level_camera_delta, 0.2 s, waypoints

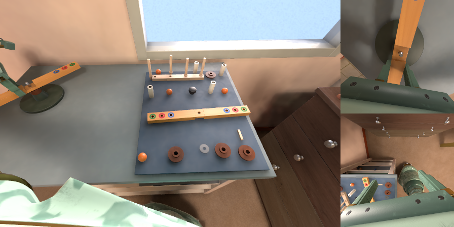R 430 172 88, 0 100 0, 26 0 -96, 110. L -570 355 367, 1 100 1, 72 0 -69, 34. Base. Head 18 54. Camera 430, 0 81 59, 100 0 0

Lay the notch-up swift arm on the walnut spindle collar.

R500500500 L499500500500501500514 B501501500
